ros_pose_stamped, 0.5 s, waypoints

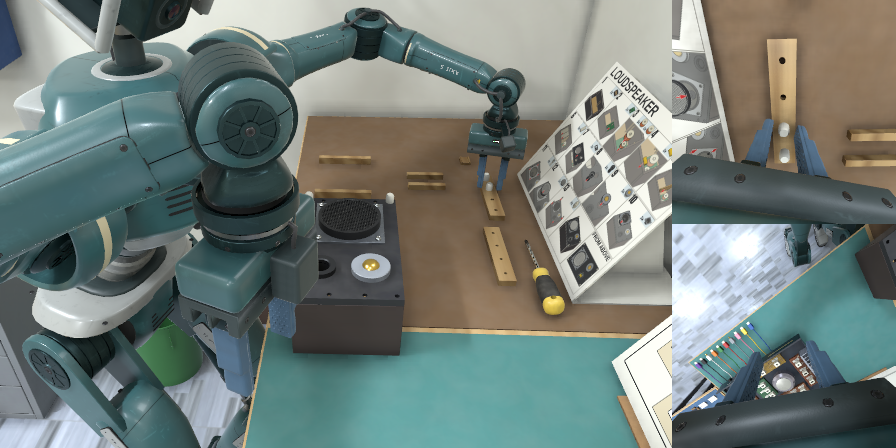R 382 -311 309, 0 1 -100, 5 100 1, 56. L 463 511 30, 0 0 -100, -100 -9 0, 29. Base. Camera 559 -591 656, -31 76 -57, 93 38 0
right_pose: {position: {x: 0.3818, y: -0.3115, z: 0.3087}, orientation: {x: -0.025, y: -1.000, z: -0.004, w: 0.002}}
right_gripper: {position: 0.0564}
left_pose: {position: {x: 0.4625, y: 0.5112, z: 0.0301}, orientation: {x: -0.740, y: 0.673, z: -0.002, w: 0.001}}
left_gripper: {position: 0.0285}
base: {forward: 0.0000, left: 0.0000, turn_left: 0.000}

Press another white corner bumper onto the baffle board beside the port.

right_pose: {position: {x: 0.3817, y: -0.3115, z: 0.3087}, orientation: {x: -0.025, y: -1.000, z: -0.004, w: 0.002}}
left_pose: {position: {x: 0.4625, y: 0.5113, z: 0.0303}, orientation: {x: -0.740, y: 0.673, z: -0.002, w: 0.002}}
left_gripper: {position: 0.0000}
base: {forward: -0.0001, left: 0.0001, turn_left: 0.000}
